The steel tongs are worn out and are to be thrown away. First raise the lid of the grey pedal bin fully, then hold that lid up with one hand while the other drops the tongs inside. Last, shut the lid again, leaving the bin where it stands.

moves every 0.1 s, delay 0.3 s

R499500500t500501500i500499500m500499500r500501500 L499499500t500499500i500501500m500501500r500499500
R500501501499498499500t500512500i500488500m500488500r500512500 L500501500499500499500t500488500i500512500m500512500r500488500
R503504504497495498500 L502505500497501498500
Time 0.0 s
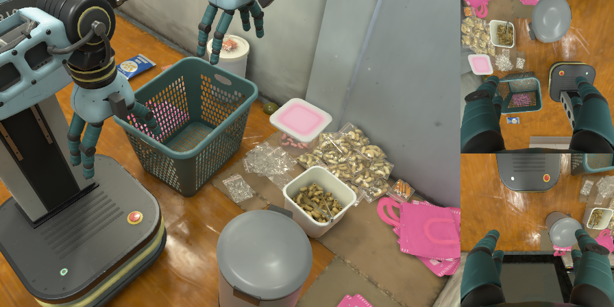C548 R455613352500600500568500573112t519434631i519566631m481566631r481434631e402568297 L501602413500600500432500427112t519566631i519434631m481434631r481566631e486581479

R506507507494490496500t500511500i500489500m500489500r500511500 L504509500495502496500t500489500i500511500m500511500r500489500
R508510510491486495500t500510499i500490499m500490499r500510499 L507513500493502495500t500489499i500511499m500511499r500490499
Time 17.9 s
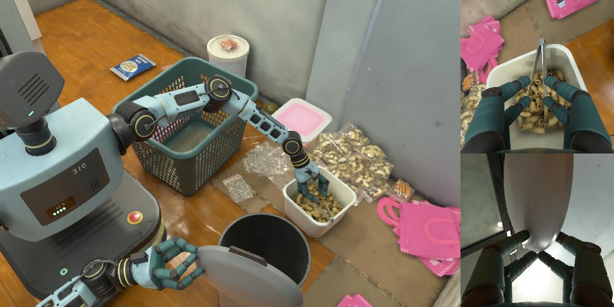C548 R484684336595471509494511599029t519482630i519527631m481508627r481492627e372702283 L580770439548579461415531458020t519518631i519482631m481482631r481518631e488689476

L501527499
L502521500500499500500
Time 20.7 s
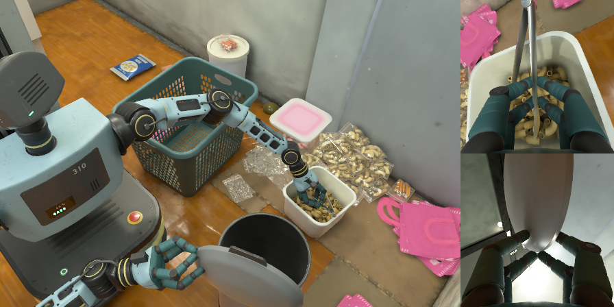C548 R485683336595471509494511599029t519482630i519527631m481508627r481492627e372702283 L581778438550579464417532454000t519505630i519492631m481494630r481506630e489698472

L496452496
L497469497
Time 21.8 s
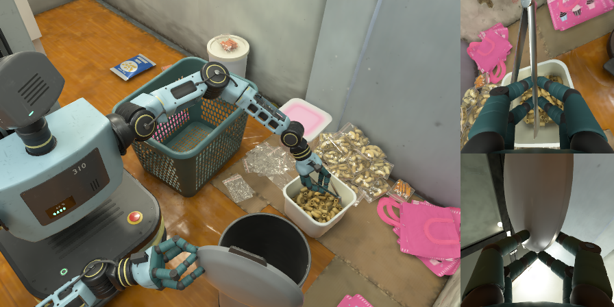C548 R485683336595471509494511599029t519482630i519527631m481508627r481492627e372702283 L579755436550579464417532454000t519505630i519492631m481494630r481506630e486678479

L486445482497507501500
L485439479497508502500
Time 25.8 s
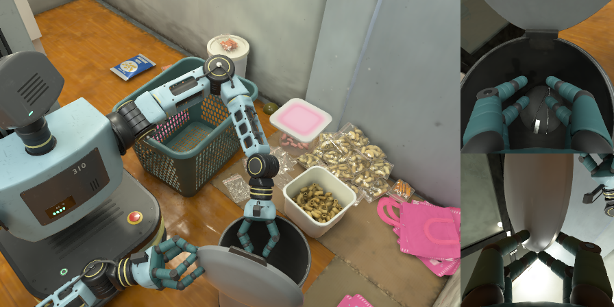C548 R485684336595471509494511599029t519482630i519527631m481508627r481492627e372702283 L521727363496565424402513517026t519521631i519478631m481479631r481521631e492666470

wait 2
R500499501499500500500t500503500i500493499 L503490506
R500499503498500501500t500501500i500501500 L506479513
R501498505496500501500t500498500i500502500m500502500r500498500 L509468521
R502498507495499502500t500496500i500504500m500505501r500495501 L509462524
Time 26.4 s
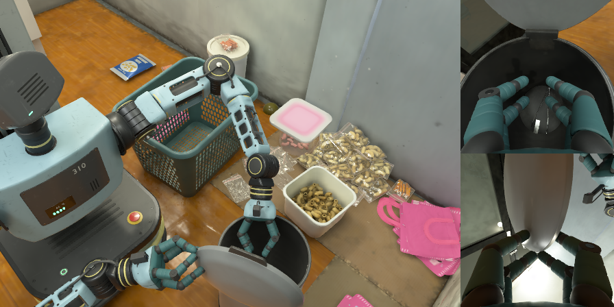C548 R485684336595471509494511599029t519482630i519527631m481508627r481492627e372702283 L521727363496565424402513517025t519521631i519479631m481479631r481521631e492666470

R504498509494499502500t500488500i500510500m500516502r500484502 L512458529
R505498512492500504500t500485500i500511500m500519503r500481503 L516458536t500502500i500498500m500498500r500501500
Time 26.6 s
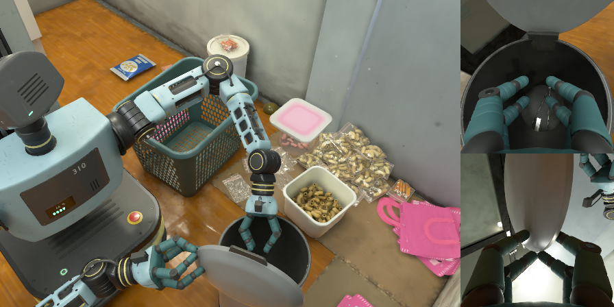C548 R485683336595472509494512599031t519481631i519529631m481508627r481492627e372701283 L523723366496565424402513517025t519521631i519479631m481479631r481521631e491667472

R506498516489500505500t500486500i500505500m500517503r500483503 L521462545t500514500i500486500m500486500r500513500
R507498520486500506500t500494500i500498500m500512502r500489502 L526467551t500525500i500475500m500475500r500525500
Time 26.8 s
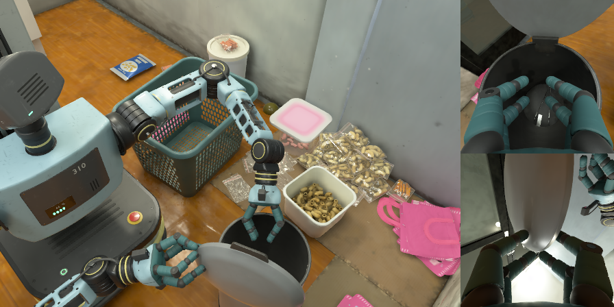C548 R485683337596473510494515599035t519479631i519530631m481511627r481489628e373700283 L525716370496565424402513517025t519521631i519479631m481479631r481521631e488675477

R509499523484500507500t500499500i500494500r500493501 L529473555t500534500i500465500m500465500r500535500
R511500526482500507500t500502500i500495500 L531478556t500531500i500465500m500465500r500535500
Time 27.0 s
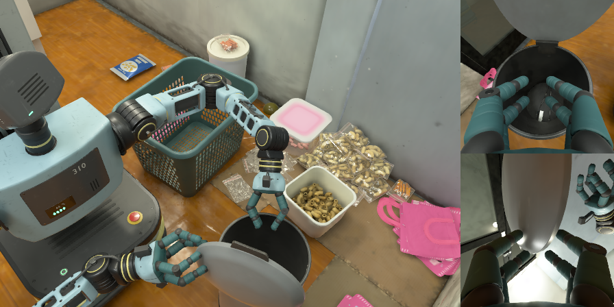C548 R486683339596475511493519598053t519468631i519537631m481523629r481477629e375699283 L527709376496565424402513517027t519522631i519478631m481478631r481522631e486687478

R512502528481500508500t500503500m500502500 L530482555
R512504530479499509500e530461510 L529484553t500511499
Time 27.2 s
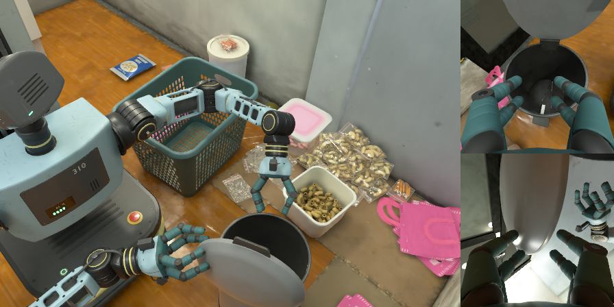C548 R487683343597480513493527596056t519464631i519536631m481529631r481471631e378695283 L532704384496565424402513517058t519538632i519464632m481464631r481536632e485693478

R512507530479500510500t500503500e531458512 L525486546r500505499
R512509530478500510500 L520488537
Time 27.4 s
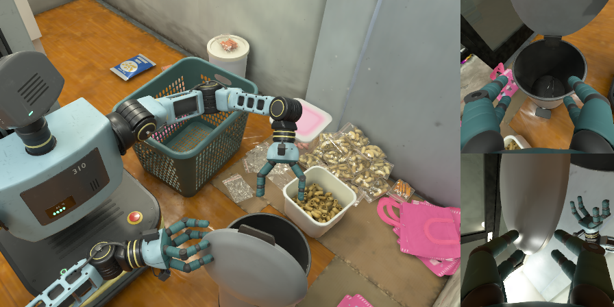C548 R489683347598485515492536593052t519465631i519533631m481531631r481469631e382691284 L537701394496565424402513517101t519559632i519442632m481442632r481558632e484695478

R512511529478500510500 L513491524
R511513529477500510500
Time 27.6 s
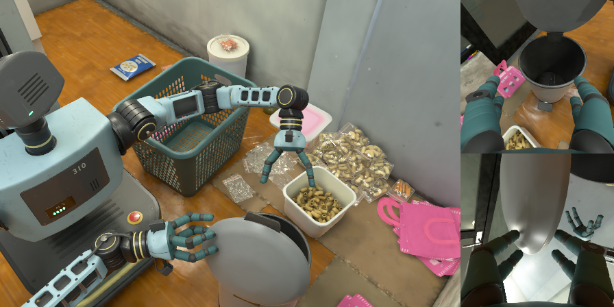C548 R492684352598492516489547588050t519466631i519533631m481532631r481468631e387685285 L542698402496565424402513517112t519565631i519435631m481435631r481565632e484695478

R511516528477500510500 L502498505
R510518527477500510500
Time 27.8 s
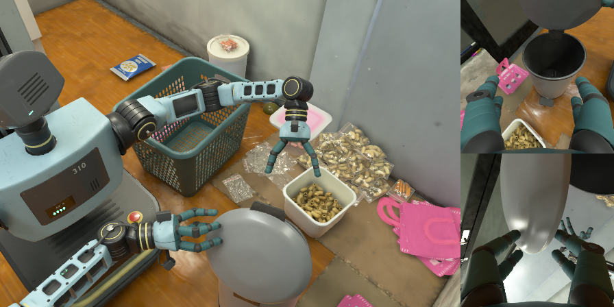C548 R494686357599499517487557581049t519467631i519533631m481532631r481468631e392678287 L545697408496565424402513517112t519566631i519434631m481434631r481566631e484693478

R510520526478500510500
R509521524478500510500
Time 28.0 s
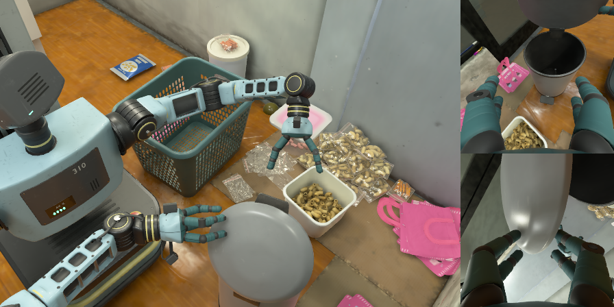C548 R496689362598507517483566573048t519468631i519533631m481532631r481468631e396672291 L546696410496565424402513517112t519566631i519434631m481434631r481566631e485692478

R508523523478500510500
R507524521479500510500t500499500e520476537
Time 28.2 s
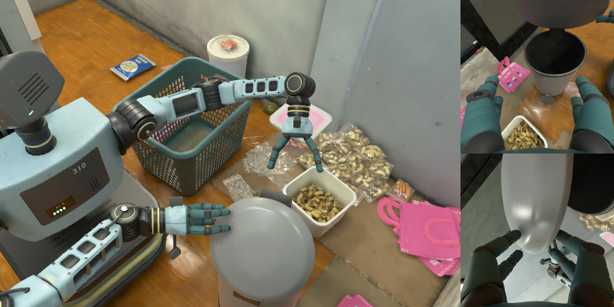C548 R498692366598514515479574564048t519468631i519533631m481532631r481468631e401667296 L546696410496565424402513517112t519566631i519434631m481434631r481566631e485692478

R506525518479500510500
R506525516480500509500
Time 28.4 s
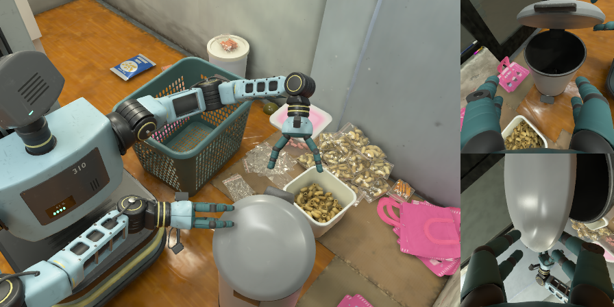C548 R500696371597521513475580554048t519468631i519533631m481532631r481468631e405663301 L546696410496565424402513517112t519566631i519434631m481434631r481566631e485692479

R505524514481500508500
R504523512482500508500
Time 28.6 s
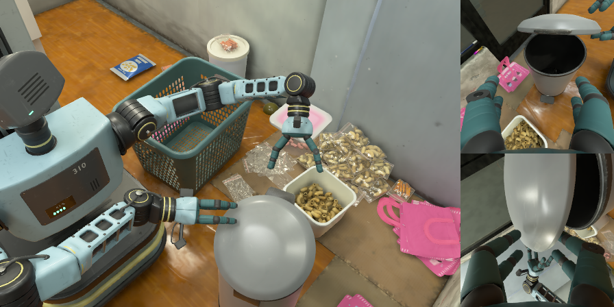C548 R501700374595528510471585544049t519468631i519533631m481532631r481468631e409659307 L546696410496565424402513517112t519566631i519434631m481434631r481566631e485692479

R503520510484501507500
R502517507487501506500e509502519
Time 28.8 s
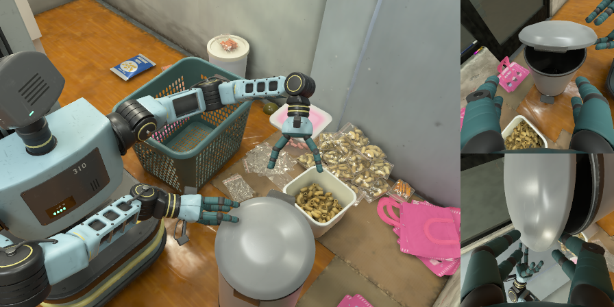C548 R502705376594534506466588534050t519467631i519533631m481532631r481468631e412656313 L546696410496565424402513517112t519566631i519434631m481434631r481566631e485692479

R500514506490500505500i500498500e508506514
R498511506492500504500e506508508
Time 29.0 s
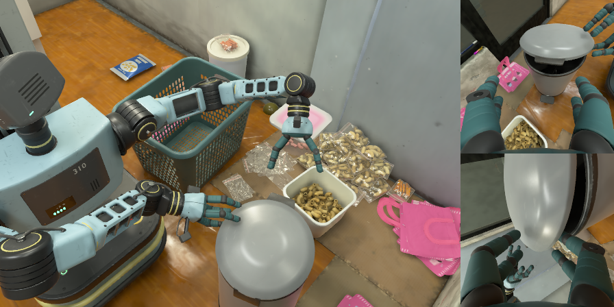C548 R503709378592538503462589525050t519467631i519534631m481532631r481468631e414655318 L546696410496565424402513517112t519566631i519434631m481434631r481566631e485692479

R496507505494500502500i500497500e504506505
R494505505e503505503
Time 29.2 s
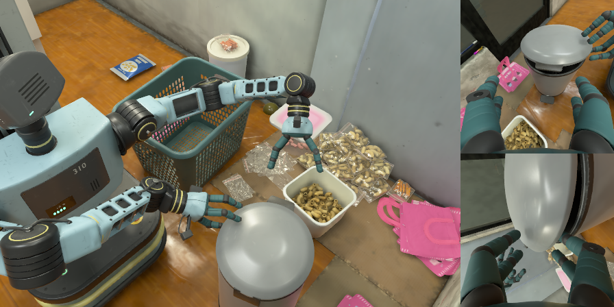C548 R503712379591541499459590519050t519467631i519534631m481532631r481468631e416655322 L546696410496565424402513517112t519566631i519434631m481434631r481566631e485692479

R494503504
R494502504i500497499
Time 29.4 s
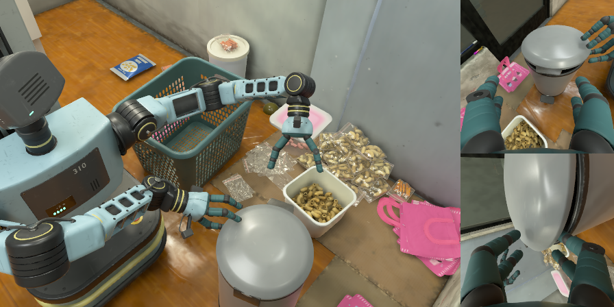C548 R503714380590543497457589514050t519467631i519534631m481532631r481468631e417656323 L546696410496565424402513517112t519566631i519434631m481434631r481566631e485692478

R494502504
R493502504i500496499e501506498
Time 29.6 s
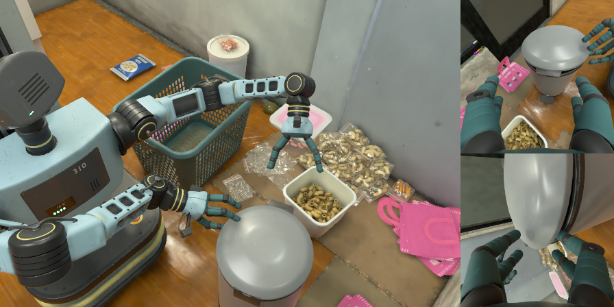C548 R502715381590544497457589513050t519467631i519533631m481532631r481468631e417657324 L546696410496565424402513517112t519566631i519434631m481434631r481566631e485692478

R490499505e501510495
R486495506t500499500i500499500m500502500r500498500e500508494
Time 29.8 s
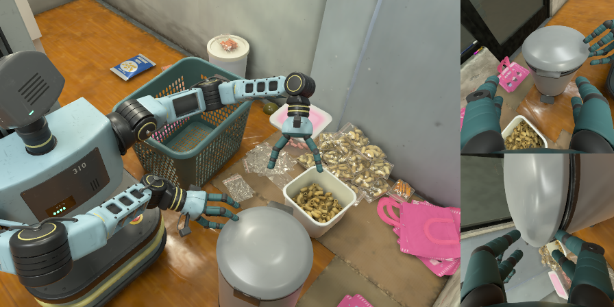C548 R501715382590544497457589513050t519467631i519533631m481532631r481468631e417657324 L546696410496565424402513517112t519566631i519434631m481434631r481566631e485692478

R482485503t500487500i500514500m500514500r500486500e496498491
R481471495500500500500t500475500i500527500m500525500r500475500
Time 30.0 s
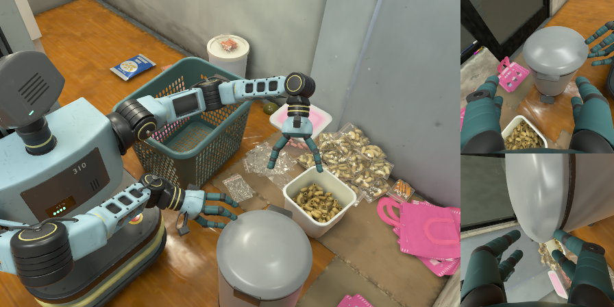C548 R500716382590544497457589513048t519467631i519532631m481532631r481468631e418658324 L546696410496565424402513517112t519566631i519434631m481434631r481566631e485692479

R481460488t500472501i500530501m500530501r500470501
R481456483i500525500m500523500r500476500
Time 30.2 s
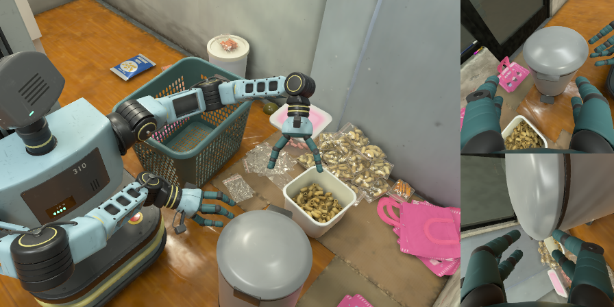C548 R498715383590544497457589513048t519467631i519531631m481533631r481467631e418659323 L546696410496565424402513517112t519566631i519434631m481434631r481566631e485692479

R483459483t500489499
R487466486r500495499
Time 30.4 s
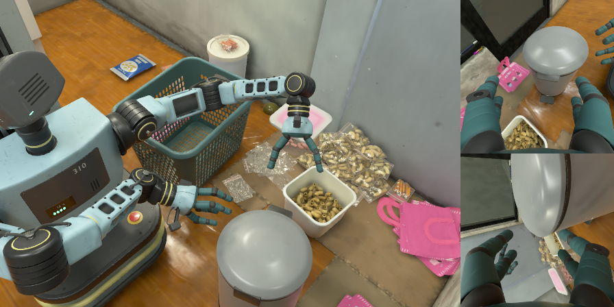C548 R495710383590544497457589513080t519450632i519547631m481548632r481453632e416658321 L546696410496565424402513517112t519566631i519434631m481434631r481566631e485692479

R491477491
R495487495
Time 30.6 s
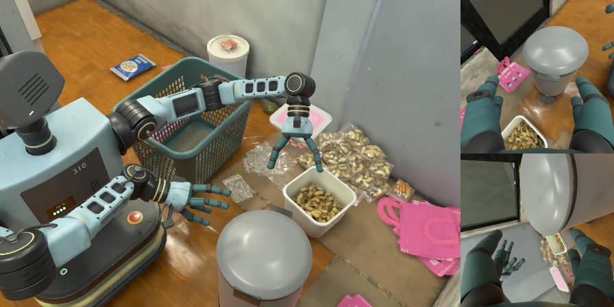C548 R492703380590544497457589513108t519437632i519562632m481563632r481437632e413653317 L546696410496565424402513517112t519566631i519434631m481434631r481566631e485692478

hold
hold
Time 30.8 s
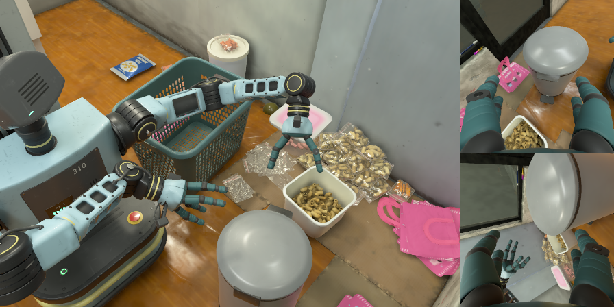C548 R490697377590544497457589513112t519435631i519566631m481565631r481434632e410650314 L546696410496565424402513517112t519566631i519434631m481434631r481566631e485692479

hold
hold
